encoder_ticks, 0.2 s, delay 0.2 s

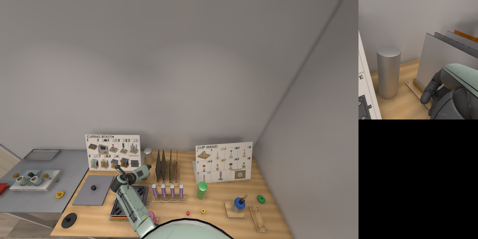R joints -53 12 82 -42 -80 112, 525 354 94, 32 28 -90, 67 -74 0, 32, tips 21 21 131, 22 91 133, 8 53 90, -13 49 79. Torso joints 751. Head 9 40. Camera 114 13 979, 76 12 -64, 16 -99 0
1443,2180,2976,1569,1139,3328,32,21,21,131,22,91,133,8,53,90,-13,49,79,751,2151,2503

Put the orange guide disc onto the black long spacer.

1450,2182,2859,1556,1248,3387,31,21,21,132,22,91,133,8,52,89,-13,49,79,751,2150,2503
